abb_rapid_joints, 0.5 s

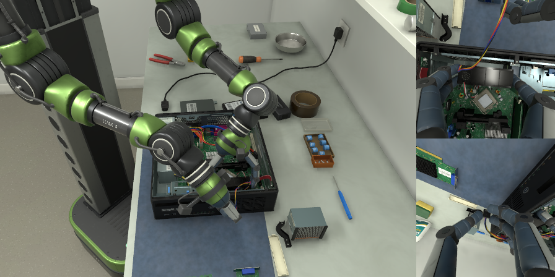R joints -15 8 78 -19 -32 -130, 623 -64 914, 28 31 -91, -93 30 -19, 8, tips 0 -13 145, 12 11 146, -12 13 146. L joints -9 15 64 45 -89 40, 560 33 882, 30 -29 -91, -70 -71 -1, 82, tips 0 49 145, 12 -49 146, -12 -49 146. Torso joints 795. Camera 854 -419 1578, -46 54 -70, 76 65 0
T_ROB_R: MoveAbsJ [-14.9,7.5,77.8,-18.7,-32.1,-129.8], vmax, fine, tool0;
T_ROB_R: g_MoveTo 8.4;
T_ROB_R: Set_thumb [0.0,-13.5,144.8];
T_ROB_R: Set_index [11.5,11.3,145.5];
T_ROB_R: Set_middle [-11.5,12.8,146.1];
T_ROB_L: MoveAbsJ [-9.0,15.1,64.5,44.9,-88.8,40.3], vmax, fine, tool0;
T_ROB_L: g_MoveTo 81.9;
T_ROB_L: Set_thumb [0.0,49.5,144.6];
T_ROB_L: Set_index [11.5,-49.5,146.4];
T_ROB_L: Set_middle [-11.5,-49.5,146.3];
Set_torso [795.2];

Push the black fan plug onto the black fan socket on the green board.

T_ROB_R: MoveAbsJ [-14.9,7.2,78.1,-18.7,-32.1,-129.8], vmax, fine, tool0;
T_ROB_R: g_MoveTo 6.0;
T_ROB_R: Set_thumb [0.0,-11.8,143.8];
T_ROB_R: Set_index [11.5,11.2,145.6];
T_ROB_R: Set_middle [-11.5,10.1,145.2];
T_ROB_L: MoveAbsJ [-9.0,15.1,64.8,45.1,-89.1,40.4], vmax, fine, tool0;
T_ROB_L: g_MoveTo 66.8;
T_ROB_L: Set_thumb [0.0,20.3,140.7];
T_ROB_L: Set_index [11.5,-25.6,144.5];
T_ROB_L: Set_middle [-11.5,-25.7,144.4];
